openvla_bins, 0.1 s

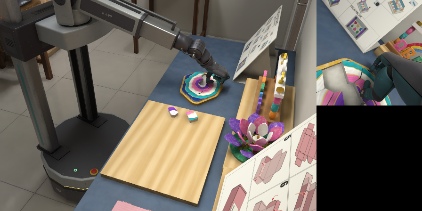R 284 -105 1526, 2 77 64, 100 -1 -1, 12, tips 17 24 104, 17 71 105, 7 32 70, -8 29 64, -17 31 56. Base. Camera 1682, 0 -79 -62

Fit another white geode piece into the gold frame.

128 128 128 128 128 128 53 128 128 128 128 128 128 128 128 129 128 128 128 128 128 131 128 128 128
